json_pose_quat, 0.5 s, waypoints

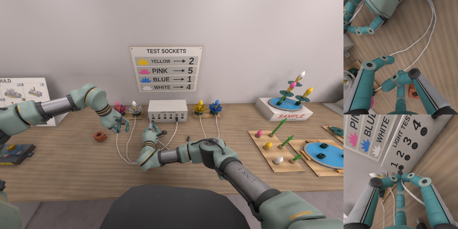R 579 168 911, 98 13 -14, -14 -2 -99, 2, tips 0 -8 145, 9 5 145, -9 5 146. L 482 307 949, 6 -17 -98, -99 -13 -4, 36, tips 0 -29 103, 22 -12 147, -22 -12 147. Base. Head 5 42. Camera 110 10 1437, 74 6 -67, 9 -100 0
{"right": {"position": [0.579, 0.168, 0.911], "rotation": [0.492, -0.567, 0.500, -0.431], "gripper": 0.002, "thumb": [0.000, -0.008, 0.145], "index": [0.009, 0.005, 0.145], "middle": [-0.009, 0.005, 0.146]}, "left": {"position": [0.482, 0.307, 0.949], "rotation": [0.042, 0.747, -0.659, 0.080], "gripper": 0.036, "thumb": [0.000, -0.029, 0.103], "index": [0.022, -0.012, 0.147], "middle": [-0.022, -0.012, 0.147]}, "base": [0.000, 0.000, 0.000], "head": [0.086, 0.734]}

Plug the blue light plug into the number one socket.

{"right": {"position": [0.597, 0.170, 0.905], "rotation": [0.493, -0.566, 0.499, -0.432], "gripper": 0.000, "thumb": [0.000, -0.002, 0.142], "index": [0.000, 0.000, 0.140], "middle": [0.001, -0.001, 0.140]}, "left": {"rotation": [0.047, 0.746, -0.659, 0.084], "thumb": [0.000, -0.028, 0.102]}, "base": [0.000, 0.000, -0.001]}
